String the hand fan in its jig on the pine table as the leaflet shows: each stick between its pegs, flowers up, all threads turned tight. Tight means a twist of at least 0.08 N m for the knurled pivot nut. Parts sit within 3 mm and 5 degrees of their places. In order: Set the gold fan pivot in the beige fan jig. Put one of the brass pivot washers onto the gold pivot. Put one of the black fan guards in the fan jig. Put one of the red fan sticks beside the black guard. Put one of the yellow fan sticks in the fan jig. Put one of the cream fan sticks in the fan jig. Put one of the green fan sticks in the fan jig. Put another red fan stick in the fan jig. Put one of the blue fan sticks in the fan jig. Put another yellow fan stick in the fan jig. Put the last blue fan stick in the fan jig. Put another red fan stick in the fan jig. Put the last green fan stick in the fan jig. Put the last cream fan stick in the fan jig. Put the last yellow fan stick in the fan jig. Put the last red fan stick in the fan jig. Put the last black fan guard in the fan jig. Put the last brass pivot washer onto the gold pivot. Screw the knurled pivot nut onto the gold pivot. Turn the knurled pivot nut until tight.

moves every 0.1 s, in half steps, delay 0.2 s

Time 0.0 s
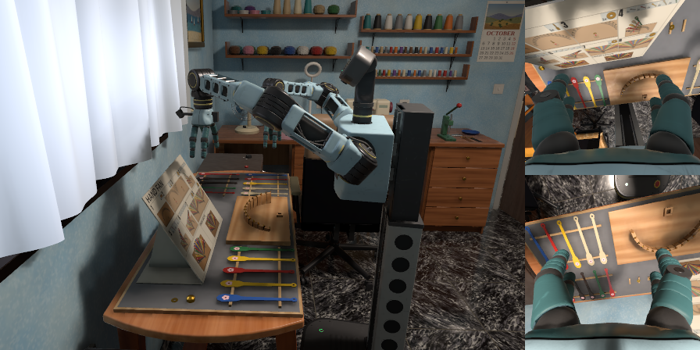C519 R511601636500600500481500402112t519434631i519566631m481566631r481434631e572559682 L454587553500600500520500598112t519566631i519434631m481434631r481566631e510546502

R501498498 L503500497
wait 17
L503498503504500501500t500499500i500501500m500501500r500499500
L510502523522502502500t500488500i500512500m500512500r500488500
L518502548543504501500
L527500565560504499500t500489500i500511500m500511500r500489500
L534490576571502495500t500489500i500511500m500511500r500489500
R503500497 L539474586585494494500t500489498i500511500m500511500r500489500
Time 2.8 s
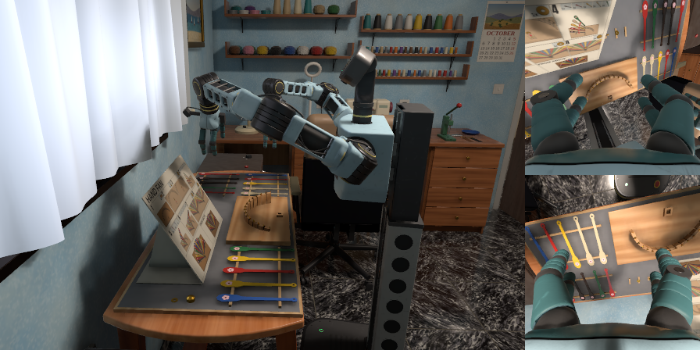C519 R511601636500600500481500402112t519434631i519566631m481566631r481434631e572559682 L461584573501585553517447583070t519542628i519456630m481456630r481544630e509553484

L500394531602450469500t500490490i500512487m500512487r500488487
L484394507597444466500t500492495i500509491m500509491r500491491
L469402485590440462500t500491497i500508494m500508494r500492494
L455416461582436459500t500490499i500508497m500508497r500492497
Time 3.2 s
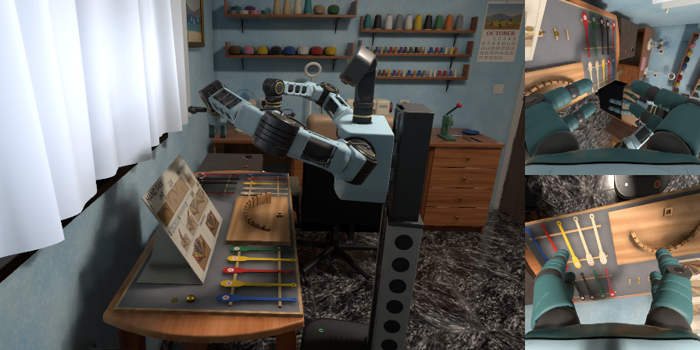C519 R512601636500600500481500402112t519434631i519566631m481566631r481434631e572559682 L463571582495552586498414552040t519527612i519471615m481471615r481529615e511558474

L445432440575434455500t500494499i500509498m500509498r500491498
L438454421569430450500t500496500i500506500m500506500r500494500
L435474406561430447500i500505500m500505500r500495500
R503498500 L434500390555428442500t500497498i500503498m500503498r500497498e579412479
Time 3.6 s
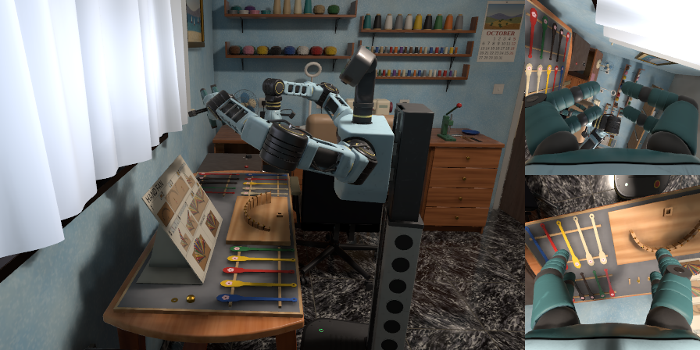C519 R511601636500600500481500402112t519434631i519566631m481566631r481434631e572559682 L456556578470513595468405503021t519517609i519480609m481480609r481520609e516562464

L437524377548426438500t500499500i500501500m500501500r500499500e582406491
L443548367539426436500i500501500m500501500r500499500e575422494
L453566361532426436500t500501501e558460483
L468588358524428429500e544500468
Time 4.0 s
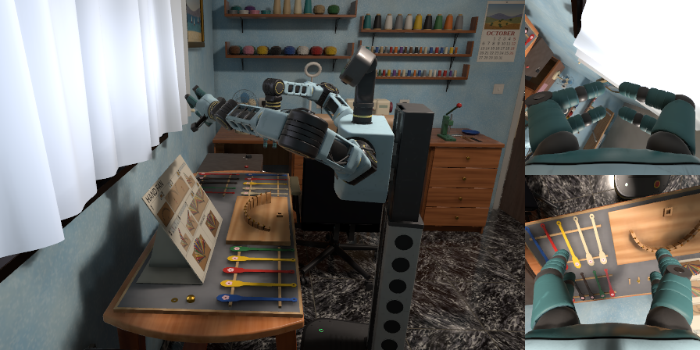C519 R512601636500600500481500402112t519434631i519566631m481566631r481434631e572559682 L444555561436500576447427456014t519514608i519484608m481484608r481516608e530549459

L487612358519430423500e532530457
L510628364511438419500e526550452
L531632376509444419500e519566451
L556636383503450417500e516586449
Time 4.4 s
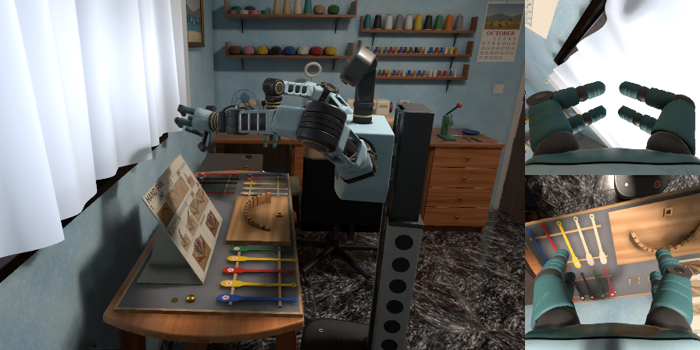C519 R511601636500600500481500402112t519434631i519566631m481566631r481434631e572559682 L438568538414518548449456426014t519515609i519485609m481485609r481515609e536552452

L579642384501450413500e515602450
L606642382497454405500e518610455
L628638380494456403500e529600461
L651624383491460400500e535584469
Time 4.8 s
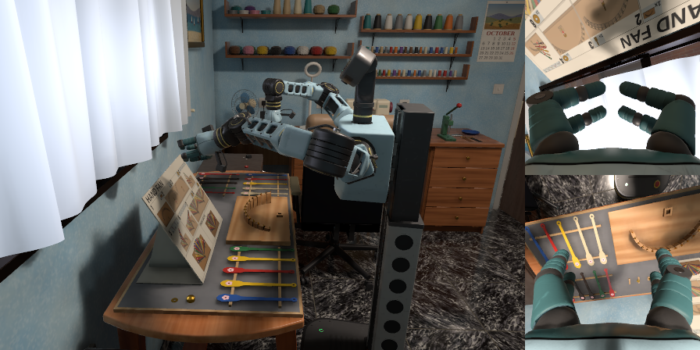C519 R512601636500600500481500402112t519434631i519566631m481566631r481434631e572559682 L444587521417549528457477413014t519515609i519485609m481485609r481515609e538563446

L669610387488466400500
L676586398487472402500
L674562409486478406500
L653538426487484420500
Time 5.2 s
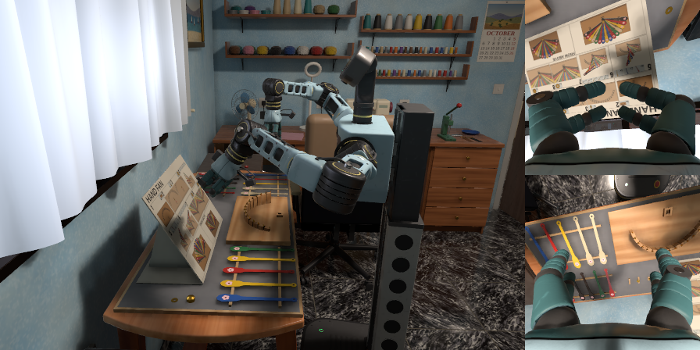C519 R511601636500600500481500402112t519434631i519566631m481566631r481434631e572559682 L470611500453588509472495404014t519515609i519485609m481485609r481515609e546581439

L625522441489490434500
L586510461492494455500
hold
hold
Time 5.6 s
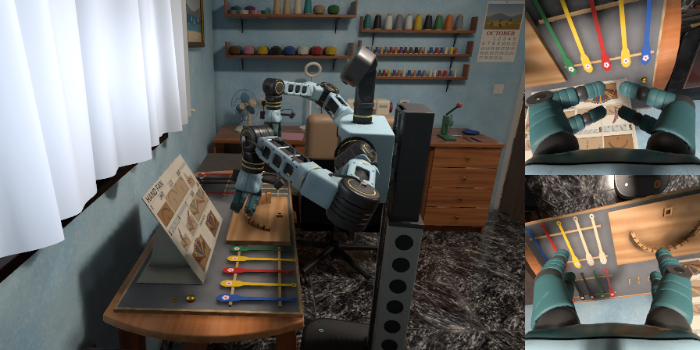C519 R512601636500600500481500402112t519434631i519566631m481566631r481434631e572559681 L494618488491600502480500402014t519515609i519485609m481485609r481515609e552587437

L508500496
hold
hold
hold
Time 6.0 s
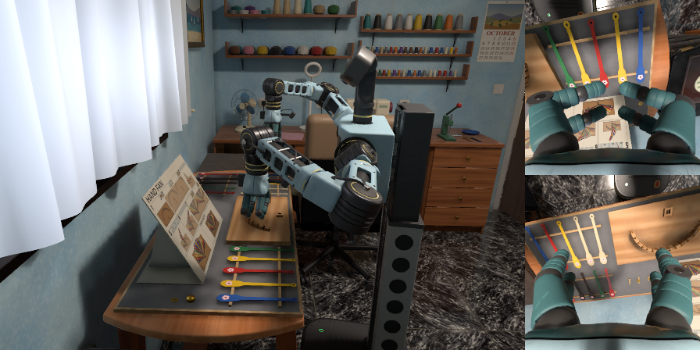C519 R511601636500600500481500402112t519434631i519566631m481566631r481434631e572559681 L498618486499600500481500402014t519515609i519485609m481485609r481515609e552587437

R503492500e500492500 L502492501e496492502
R502478501e500478500 L502478501e496478502
R502460501e498462499 L502460501e496462502
R503450500e498452499 L502448501e497450500
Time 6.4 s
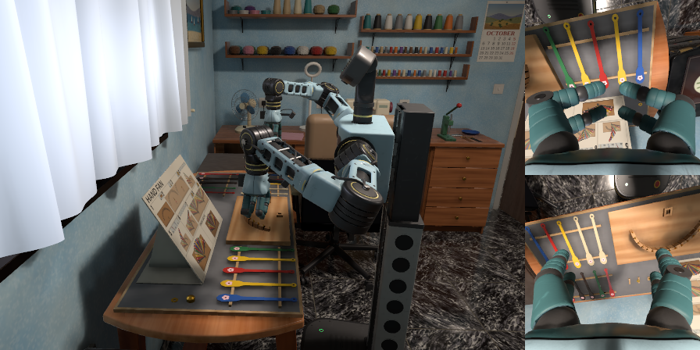C519 R511600636500600500481500402112t519434631i519566631m481566631r481434631e572559681 L498618486500600500481500402014t519515609i519485609m481485609r481515609e552587437

R503448500e498448499 L503448500e497448500
R503460500e499458502 L503458500e499456502
hold
hold
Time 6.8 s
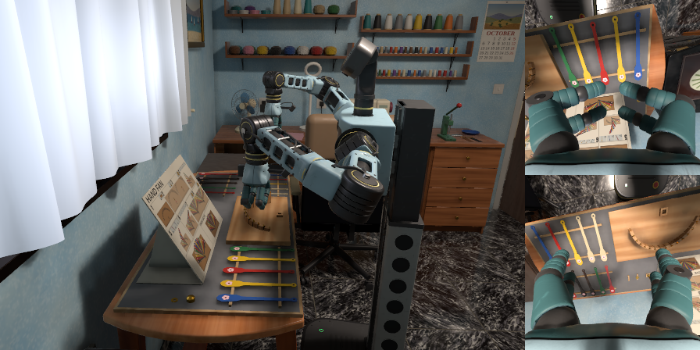C519 R511593636500600500481500402112t519434631i519566631m481566631r481434631e572553681 L498610486500600500481500402014t519515609i519485609m481485609r481515609e552581437

hold
L502498501
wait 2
B501497503
B506486514
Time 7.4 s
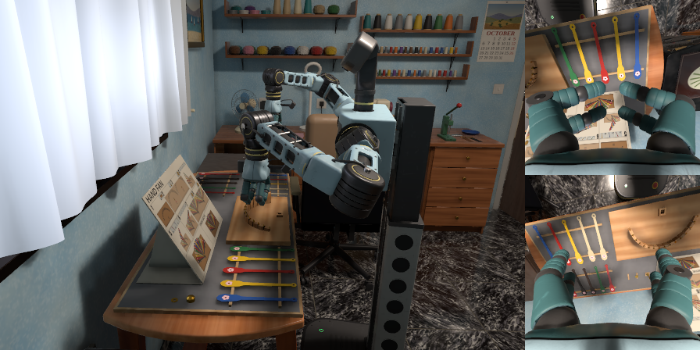C519 R511591636500600500481500402112t519434631i519566631m481566631r481434631e571549682 L498608486500600500481500402014t519515609i519485609m481485609r481515609e552578437

B513472530
B518460543
L500496513498500499500 B520456547
B519459543
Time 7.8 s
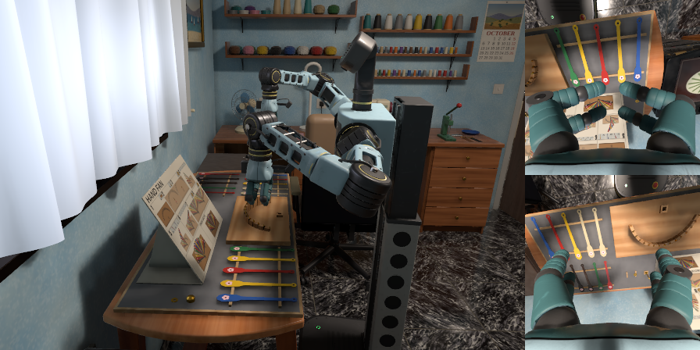C519 R506591638500600501486501401112t519434631i519566631m481566631r481434631e565550686 L501608487499600501486501401014t519515609i519485609m481485609r481515609e555577442

B514469532
B507485517
hold
hold
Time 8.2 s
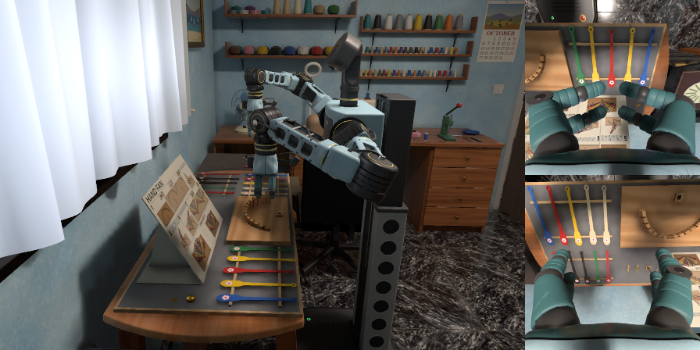C519 R492592647500600499497499400112t519434631i519566631m481566631r481434631e546549699 L504608496500600499497499400014t519515609i519485609m481485609r481515609e565578455

hold
hold
hold
hold
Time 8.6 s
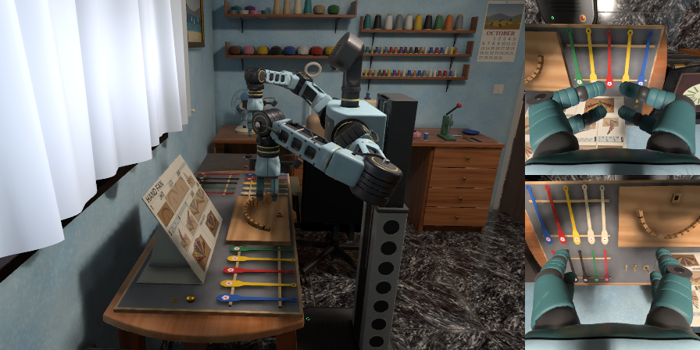C519 R493591643500600500497500400112t519434631i519566631m481566631r481434631e544549700 L505608493500600500498500400014t519515609i519485609m481485609r481515609e566578455

hold
hold
hold
hold
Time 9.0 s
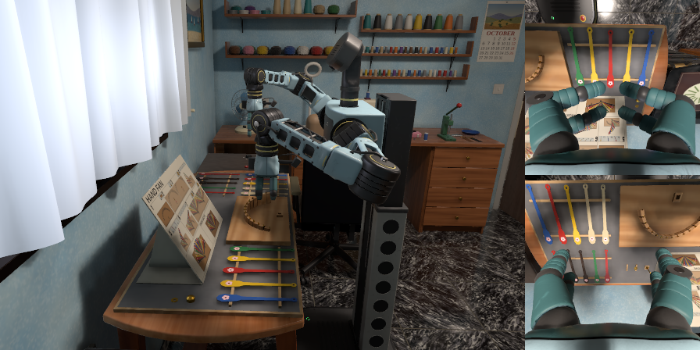C519 R493591645500600500497500400112t519434631i519566631m481566631r481434631e544549700 L505608494500600500498500400014t519515609i519485609m481485609r481515609e566578456

hold
hold
hold
R489514488500494500500t500509500i500491500m500491500r500509500 L503516500
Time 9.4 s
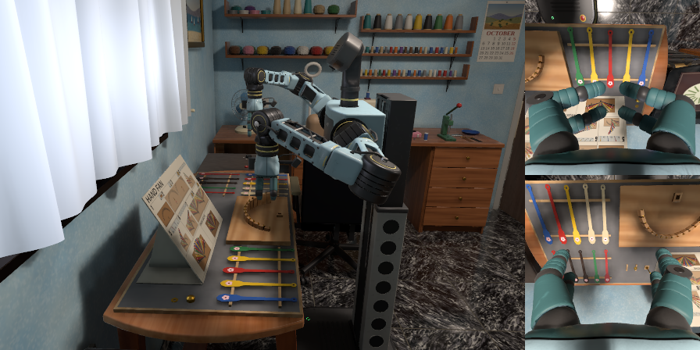C519 R493591645500600500497500400112t519434631i519566631m481566631r481434631e544549700 L505608494500600500498500400014t519515609i519485609m481485609r481515609e566578456

R475532474500484503500t500512500i500488500m500488500r500512500 L502538501
R454556455499464504500t500511500i500489500m500489500r500511500 L502566501
R440574441499446507500t500511499i500490499m500490499r500510499 L502588501
R427588431497432510500t500511500i500489500m500489500r500511500 L502604501e524508499
R421594426496426512500t500511495i500489497m500489497r500511497 L503614503
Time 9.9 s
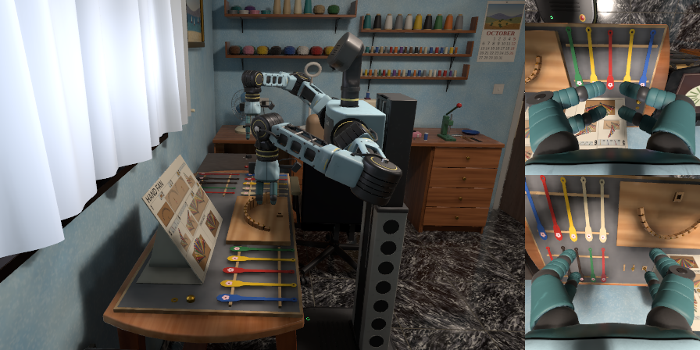C519 R488597640499600500508500400092t519446631i519555632m481555632r481445632e538549696 L505615494500600500498500400014t519515609i519485609m481485609r481515609e568580456

R421598423496424512500t500513487i500488490m500488490r500512490e424522444 L503612503
R419598422494422511500t500516482i500486485m500486485r500514485e425528440 L503604503
R419600422493420512500t500514485i500485483m500485483r500515483e428536436 L503586500
R416600422491420511500t500510490i500488487m500488487r500512487e430548433 L503566500e499492502
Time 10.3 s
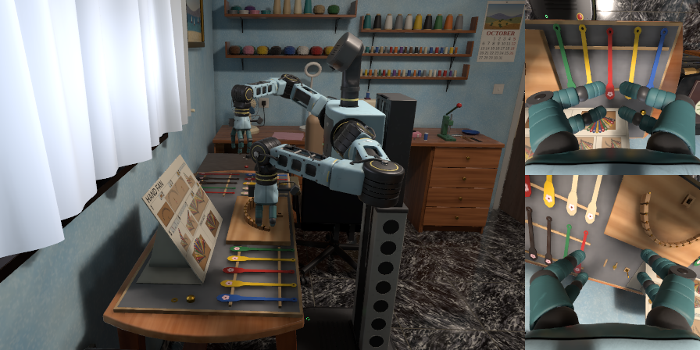C519 R477609630496600498541500409068t519459627i519543629m481543629r481457629e529552690 L504630495501600500498500400014t519515609i519485609m481485609r481515609e570580456

R418600423490420512500t500509494i500490490m500490490r500510490e433556430 L503540500
R418598423490422510500t500508496i500491494m500491494r500509494e435562421
R418600423488422508500t500502499i500491497m500491497r500509497 L503506503
R415600424488422508500t500503500i500497499m500497499r500503499
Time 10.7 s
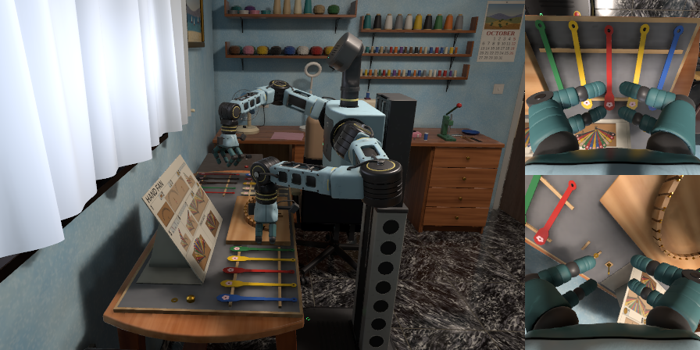C519 R464625618494600492575499434037t519475611i519528612m481528612r481472612e517558679 L505642494500600500498500400014t519515609i519485609m481485609r481515609e570580456

R417596425488424508500t500501500i500498499m500498499r500502499
R423590430489428507500t500505498i500495497m500495497r500505497
R437576441491444505500t500502499i500497499m500497499r500503499
R454560455493462505500t500504498i500493497m500493497r500507497
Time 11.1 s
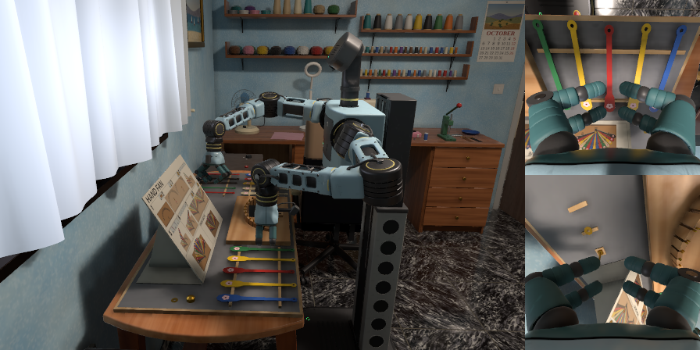C519 R450640605497599484596499471026t519479609i519521609m481521609r481479609e508570664 L505643495500600500498500400014t519515609i519485609m481485609r481515609e570579456

R473538473t500499501i500501501m500501501r500499501
hold
Ri500503502m500503502r500497502
R500500500
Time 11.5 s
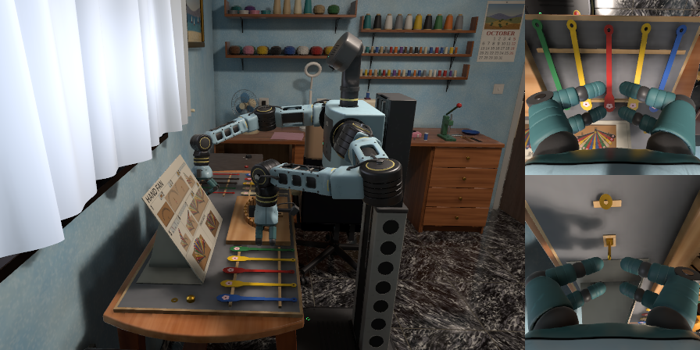C519 R441651597500598480600499497018t519482608i519517607m481517607r481483607e505581648 L505643494500600500498500400014t519515609i519485609m481485609r481515609e570579456

hold
hold
L502498501
hold
R503498503 L503496503
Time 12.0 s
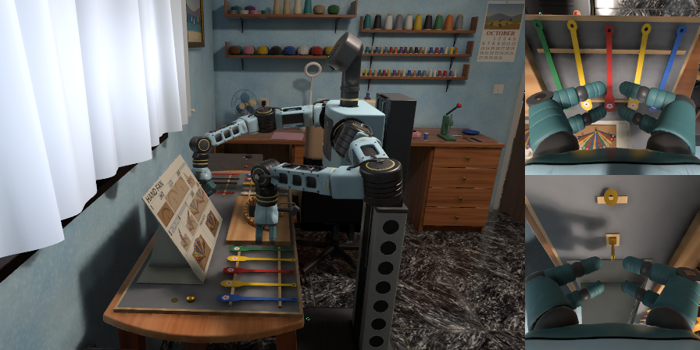C519 R441652596499598480600500497022t519481609i519519609m481519609r481481609e505581648 L505643495500600500498500400014t519515609i519485609m481485609r481515609e570579456

R505496504
L502496504
hold
hold
hold
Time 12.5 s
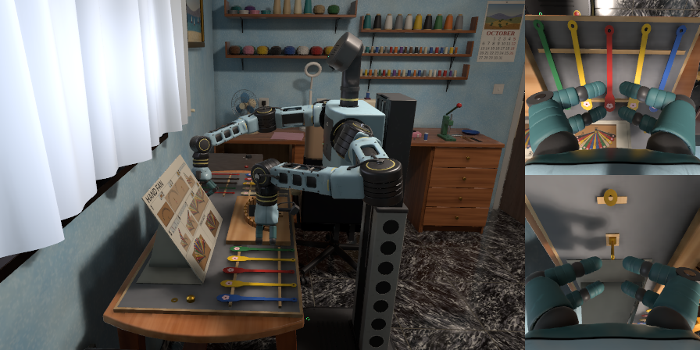C519 R441651596499598480600500497022t519481609i519519609m481519609r481481609e505581648 L505643495500600500498500400014t519515609i519485609m481485609r481515609e570579456

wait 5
R503508493
R504518483
R505538481
R504552485
R503560493
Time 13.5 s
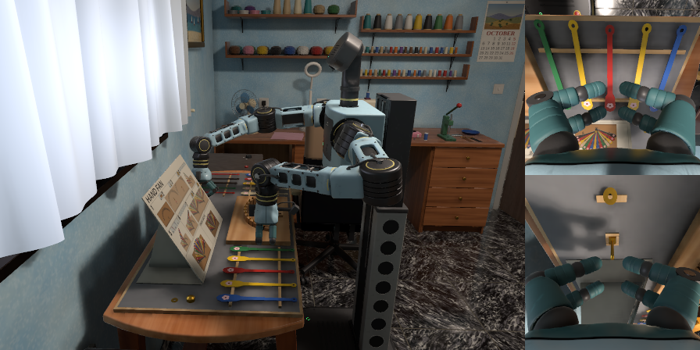C519 R441653595499598480600500497022t519481609i519519609m481519609r481481609e505582646 L505643495500600500498500400014t519515609i519485609m481485609r481515609e570579456

R501558498
R502550501 L503498503
R503540503499500502500
hold
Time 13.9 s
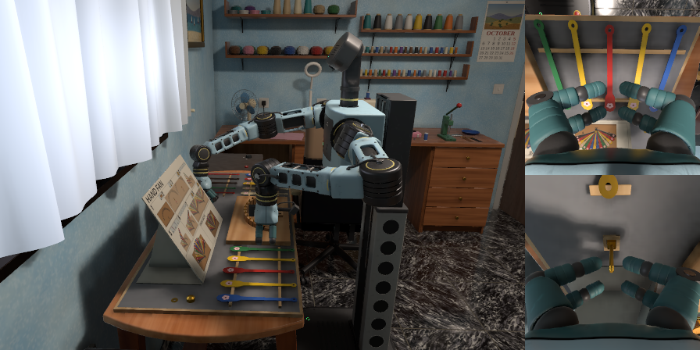C519 R441662593500598480600500497022t519481609i519519609m481519609r481481609e505588641 L505643495500600500498500400014t519515609i519485609m481485609r481515609e570579456

R503512503
hold
hold
hold
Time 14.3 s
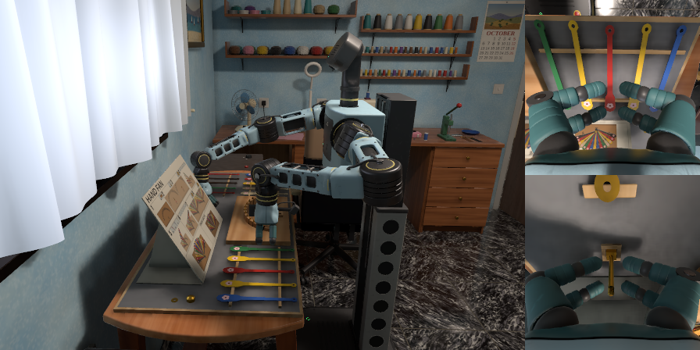C519 R441666593499598479600500497022t519481609i519519609m481519609r481481609e506590641 L505643495500600500498500400014t519515609i519485609m481485609r481515609e570579456

Rt500505500i500495500m500495500r500505500
hold
Rt500505500i500495500m500495500r500505500
Rt500505500i500495500m500495500r500505500
Rt500505500i500495500m500495500r500505500
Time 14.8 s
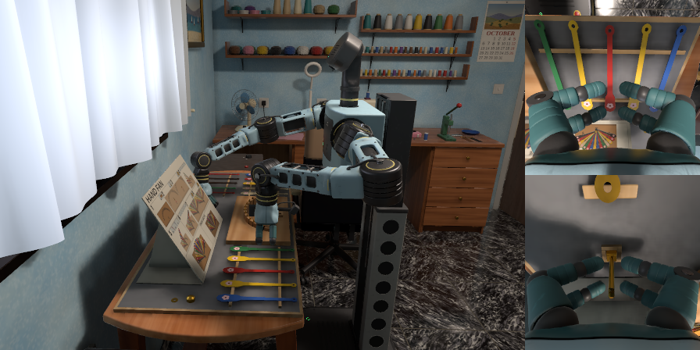C519 R441666593499598479600500497016t519484609i519516609m481516609r481484609e506590640 L505643495500600500498500400014t519515609i519485609m481485609r481515609e570579456

Rt500505500i500495500m500495500r500505500
Rt500505500i500495500m500495500r500505500
Rt500505500i500495500m500495500r500505500
Rt500499500i500501500m500495500r500505500
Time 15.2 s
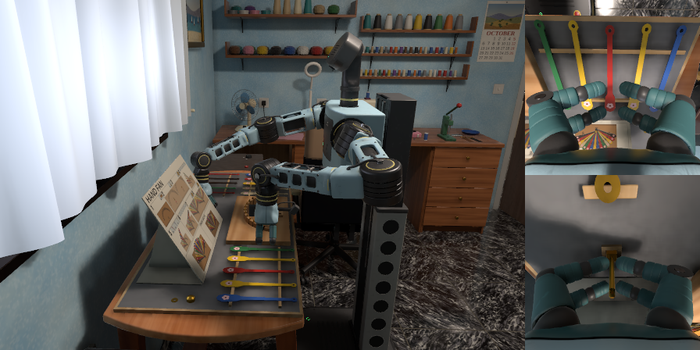C519 R441666593499598479600500497003t519490609i519510609m481510609r481490609e506590640 L505643495500600500498500400014t519515609i519485609m481485609r481515609e570579456

Rt500501498i500498498m500499499r500501499
Rt500503497i500495496m500497497r500503497
Rt500506496i500492494m500495495r500505495
Ri500491494m500494495r500506495
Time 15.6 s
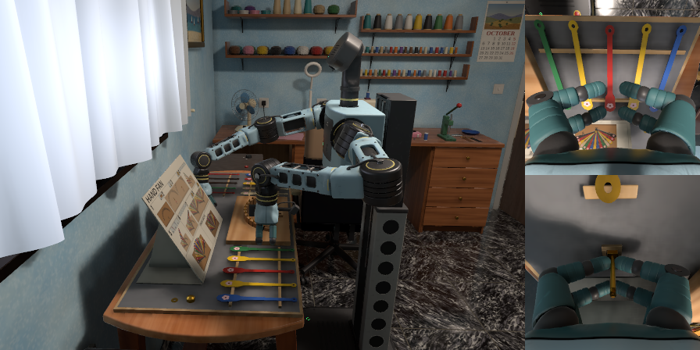C519 R441666593499598479600500497003t519491610i519510610m481507609r481493609e506590640 L505643495500600500498500400014t519515609i519485609m481485609r481515609e570579456

hold
hold
R503474503e495480506
R509452505
R533434514
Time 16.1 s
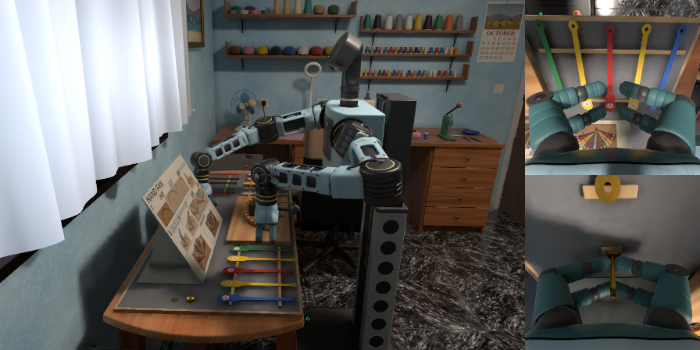C519 R441666593499598479600500497002t519491609i519509609m481506607r481494607e506590640 L505643495500600500498500400014t519515609i519485609m481485609r481515609e570579456

R565432522
R600440519
R628448514e517438609
R646456505500498497500
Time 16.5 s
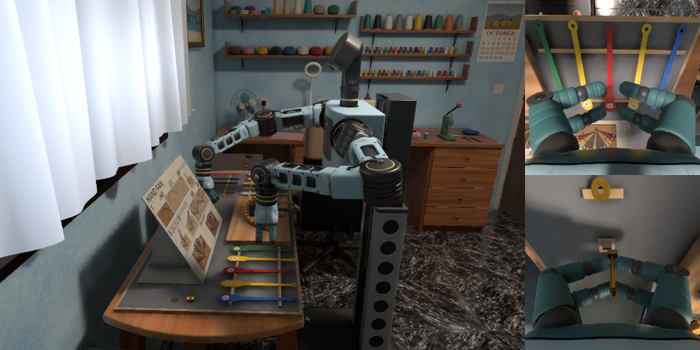C519 R444659595498598480600501497002t519491609i519509609m481506607r481494607e505583649 L505643495500600500498500400014t519515609i519485609m481485609r481515609e570579456

R652460500
R655464497
R649466497500504497500e527462558
R629474496500532497500e521464538
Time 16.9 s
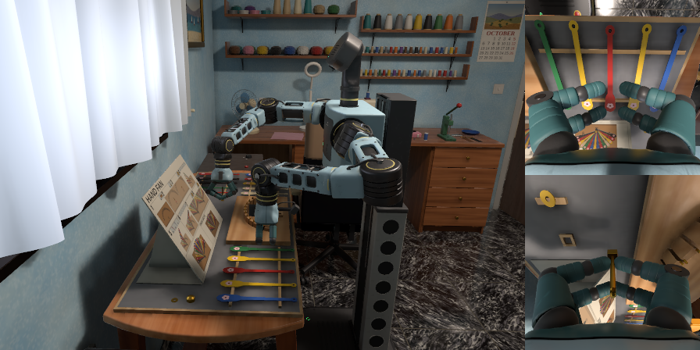C519 R467650596498598479600502497002t519491609i519509609m481506607r481494607e510572669 L505643495500600500498500400014t519515609i519485609m481485609r481515609e570579456

R603480493498564496500e515464523
R582488491498588496500
R570490490500602497500
R567494487500606497500
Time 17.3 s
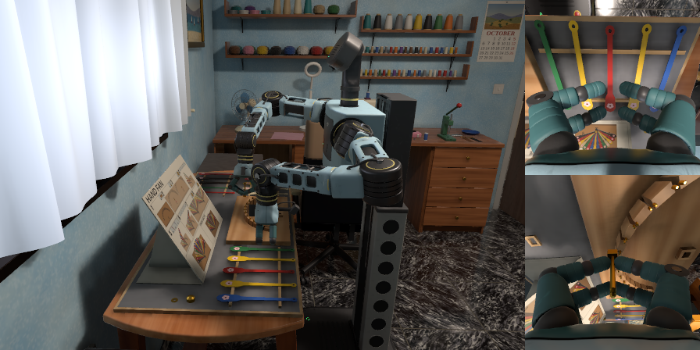C519 R487646595494598480598502478002t519491609i519509609m481506607r481494607e513566674 L505643495500600500498500400014t519515609i519485609m481485609r481515609e570579456

R564496485500608497500
R562496484498608499500
R562498481500608500500
R562502481500608500500e475504441
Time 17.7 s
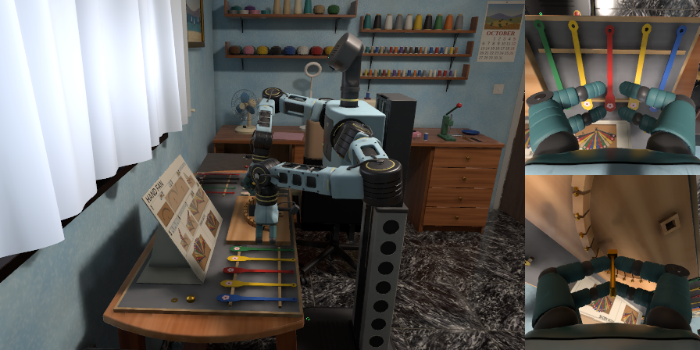C519 R495646593486598485575501434002t519491609i519509609m481506607r481494607e512564672 L505643495500600500498500400014t519515609i519485609m481485609r481515609e570579456

R560510479500604500500e475514433
R562528478499586502500e475522436
R560548479500562500500e478538438
R547560487500536500500e484542453
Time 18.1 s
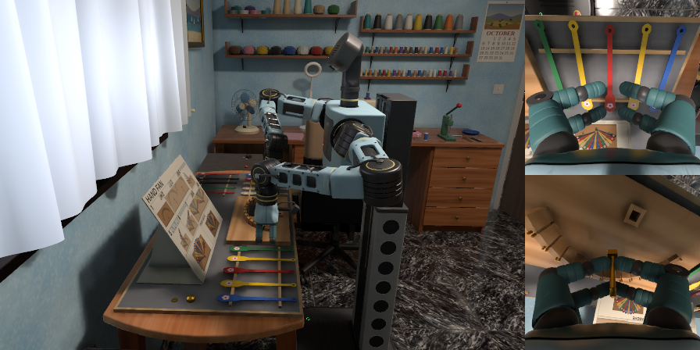C519 R506646590480598496520501402002t519491609i519509609m481506607r481494607e507566661 L505643495500600500498500400014t519515609i519485609m481485609r481515609e570579456

R529562493e490540468
R514544499e495526481
hold
hold
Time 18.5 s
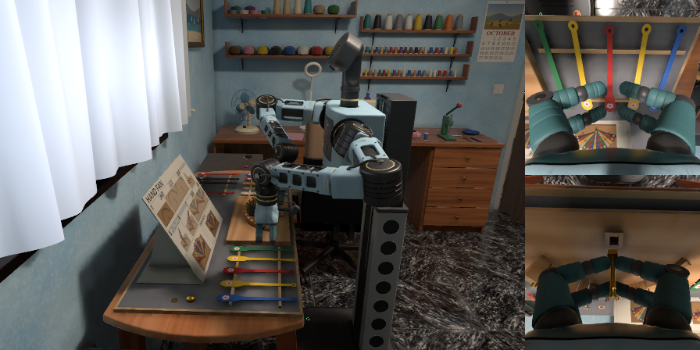C519 R512654587479598501500501400002t519491609i519509609m481506607r481494607e505571655 L505643495500600500498500400014t519515609i519485609m481485609r481515609e570579456

hold
hold
R502500501
hold
hold
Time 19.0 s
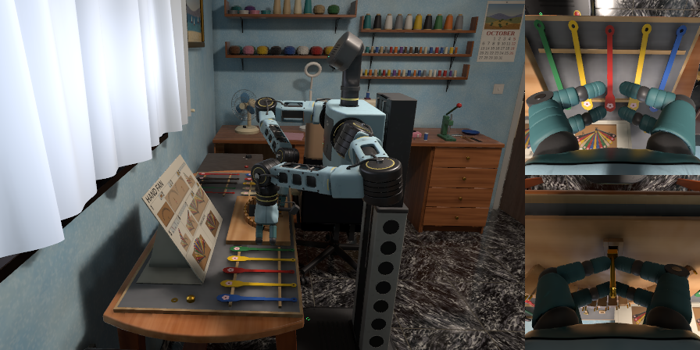C519 R513657587479598501499500400002t519491609i519509609m481506607r481494607e505573654 L505643495500600500498500400014t519515609i519485609m481485609r481515609e570579456

R502500501
hold
hold
R502500501
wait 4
R502500501497502500500
R502502501494502501500
R502504501
R502506501
R502508501
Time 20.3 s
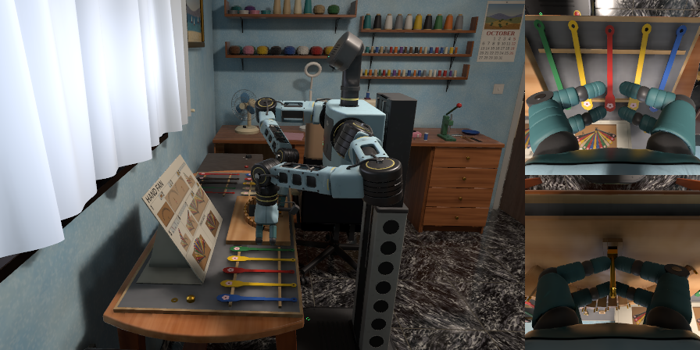C519 R513658587479598499498499400002t519491609i519509609m481506607r481494607e505573655 L505643495500600500498500400014t519515609i519485609m481485609r481515609e570579456

R502510501
R502510501
R502510501
R502510501
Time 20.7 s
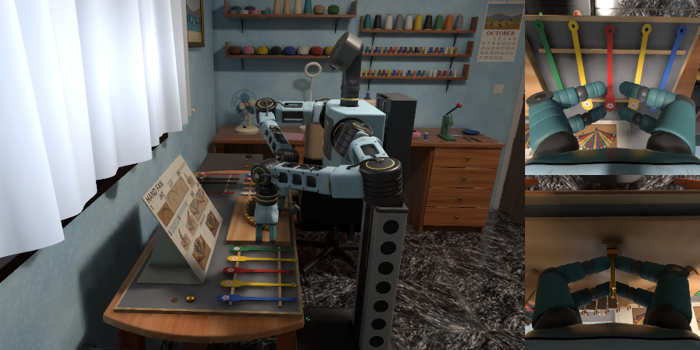C519 R513659587479598499498498400002t519491609i519509609m481506607r481494607e505574655 L505643495500600500498500400014t519515609i519485609m481485609r481515609e570579456

R502510501
R502508501
hold
hold
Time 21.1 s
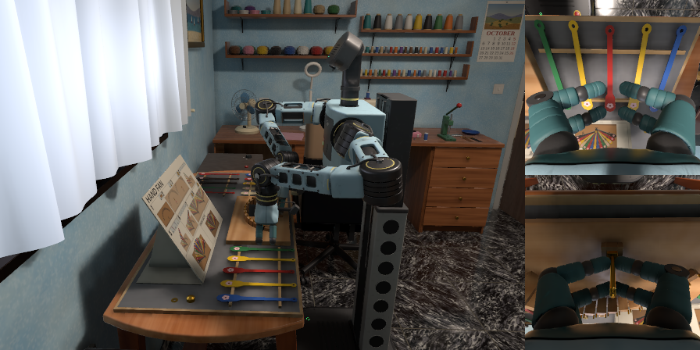C519 R512661587479598499498498400002t519491609i519509609m481506607r481494607e505575655 L505643495500600500498500400014t519515609i519485609m481485609r481515609e570579456

R502500501
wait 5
Rt500503498i500495497m500497498r500503498
Rt500501500i500499500m500499500r500501500
Rt500498500i500502500m500502500r500498500
Rt500496500i500504500m500504500r500496500
Rt500492500i500508500m500508500r500492500
Rt500492500i500508500m500508501r500492501
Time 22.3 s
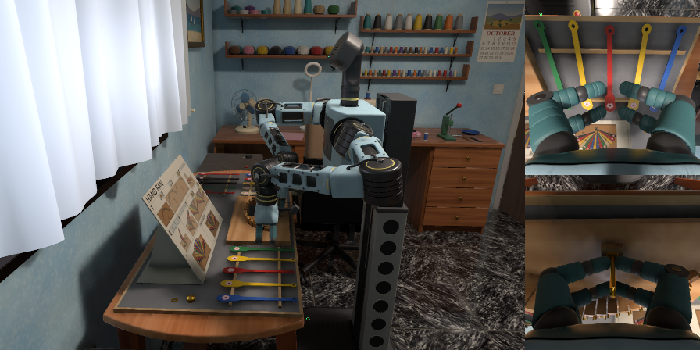C519 R512661587479598499498498400002t519491609i519509609m481507608r481493608e505575654 L505643495500600500498500400014t519515609i519485609m481485609r481515609e570579456

Rt500493500i500508500
Rt500495500i500503500
R503490503t500499500i500499500
R500470503t500502500
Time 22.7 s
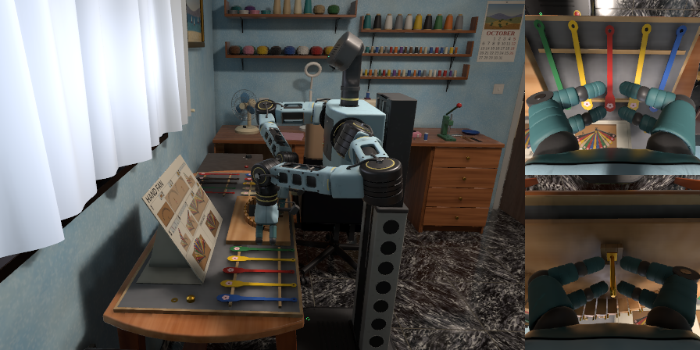C519 R512661587479598499498498400018t519483609i519517609m481514609r481486609e505575654 L505643495500600500498500400014t519515609i519485609m481485609r481515609e570579456

R489448507
R468432518t500502500
R440432529498512499500
R412450542499536494500
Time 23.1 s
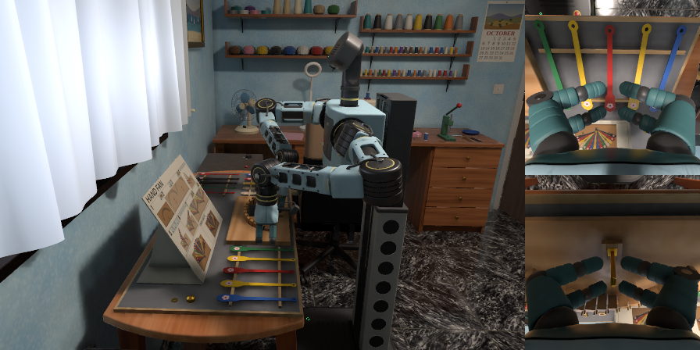C519 R512658587479598498498498400018t519483609i519517609m481515609r481485609e505573656 L505643495500600500498500400014t519515609i519485609m481485609r481515609e570579456

R392472551499560492500
R379488554498576490500e512502536
R377498557498582490500e508506525
R374500557498586490500e504512514
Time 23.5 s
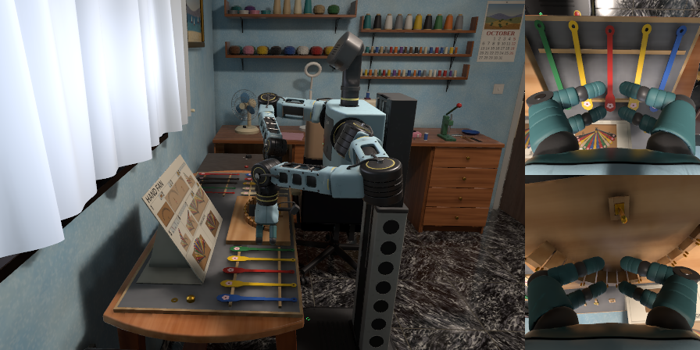C519 R498649593482598502479498402017t519484609i519516609m481515609r481485609e508569665 L505643495500600500498500400014t519515609i519485609m481485609r481515609e570579456

R374502560495586491500e502512507
R374504560493588492500
R374504560492586494500
R375502559492586494500
